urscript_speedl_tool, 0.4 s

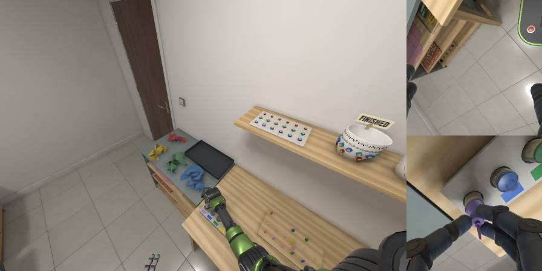R 23 972 409, -8 99 -9, 22 -7 -97, 5, tips 0 -11 144, 12 10 147, -12 12 147. L -216 833 42, 3 88 48, -4 48 -88, 126, tips 0 75 145, 12 -74 147, -12 -74 147. Base. Camera 1845, 0 65 76, 100 0 0

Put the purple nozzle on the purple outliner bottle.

speedl(in_tool([0.002, -0.001, 0.012, -0.02, -0.01, 0.00]), a=5) # right
rq_move(255) # right
set_thumb([0.000, 0.000, 0.000]) # right
set_index([0.000, 0.000, 0.000]) # right
set_middle([0.000, 0.000, 0.000]) # right
speedl(in_tool([0.000, 0.000, 0.000, 0.00, 0.00, 0.00]), a=5) # left
rq_move(0) # left
set_thumb([0.000, 0.000, 0.000]) # left
set_index([0.000, 0.000, 0.000]) # left
set_middle([0.000, 0.000, 0.000]) # left
set_base([0.000, 0.000, 0.000])
